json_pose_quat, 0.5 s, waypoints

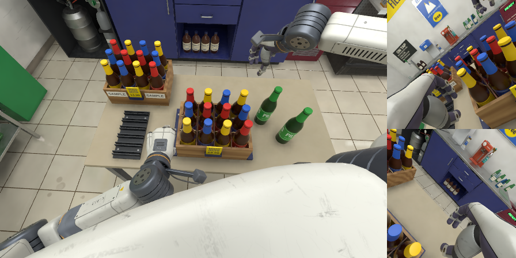R 498 -400 313, 1 0 -100, 98 -17 0, 40, tips 15 19 124, 24 74 126, 6 74 126, -10 40 66, -22 39 60. L 371 -40 215, 36 -11 -93, -87 33 -37, 22, tips 15 -28 124, 24 -66 125, 7 -66 126, -10 -41 66, -21 -39 59. Base. Head -20 61. Camera 112 -23 746, 46 -17 -87, -35 -94 0
{"right": {"position": [0.498, -0.400, 0.313], "rotation": [0.001, 0.766, 0.642, 0.003], "gripper": 0.040, "thumb": [0.015, 0.019, 0.124], "index": [0.024, 0.074, 0.126], "middle": [0.006, 0.074, 0.126], "ring": [-0.010, 0.040, 0.066], "little": [-0.022, 0.039, 0.060]}, "left": {"position": [0.371, -0.040, 0.215], "rotation": [0.116, -0.561, 0.806, -0.151], "gripper": 0.022, "thumb": [0.015, -0.028, 0.124], "index": [0.024, -0.066, 0.125], "middle": [0.007, -0.066, 0.126], "ring": [-0.010, -0.041, 0.066], "little": [-0.021, -0.039, 0.059]}, "base": [0.000, 0.000, 0.000], "head": [-0.355, 1.056]}

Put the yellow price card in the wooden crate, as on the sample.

{"right": {"position": [0.498, -0.400, 0.314], "rotation": [0.001, 0.766, 0.642, 0.002], "index": [0.024, 0.075, 0.126], "little": [-0.021, 0.039, 0.060]}, "left": {"position": [0.389, 0.015, 0.227], "rotation": [0.116, -0.561, 0.806, -0.150], "gripper": 0.025, "thumb": [0.015, -0.027, 0.125], "index": [0.024, -0.067, 0.125]}, "head": [-0.346, 1.045]}
